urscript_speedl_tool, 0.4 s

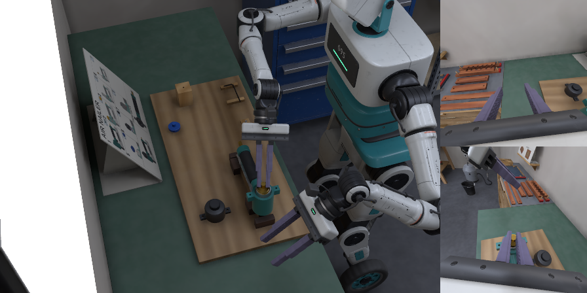R 81 1291 964, -5 67 -74, -100 0 7, 13. L 89 1253 729, -73 64 -25, -33 0 94, 60. Base. Camera 1487, -2 76 65, 100 3 0

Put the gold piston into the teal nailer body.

speedl(in_tool([-0.016, 0.000, 0.015, 0.00, 0.00, 0.00]), a=5) # right
rq_move(204) # right
speedl(in_tool([0.000, 0.000, 0.000, 0.00, 0.00, 0.00]), a=5) # left
rq_move(135) # left
set_base([0.000, 0.000, 0.000])
